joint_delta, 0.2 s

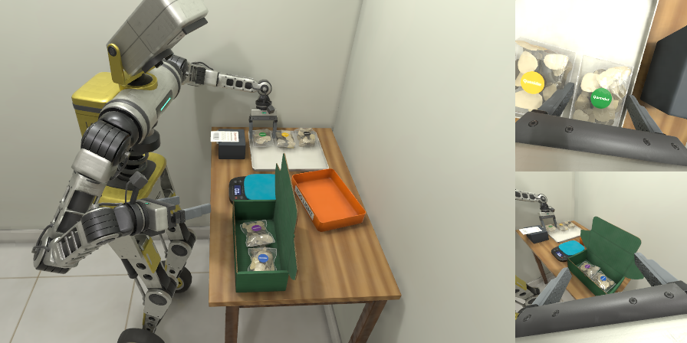R joints -23 32 64 137 -62 87 -61, 276 -295 342, 59 75 -29, 79 -46 41, 110. L joints -12 61 9 85 -100 81 -85, 337 487 38, 9 -29 -95, -96 -29 0, 90. Torso joints 468. Base. Camera 506 -899 971, -10 77 -63, 98 18 7

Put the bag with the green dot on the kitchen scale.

L506494489491495493494500 B500500500
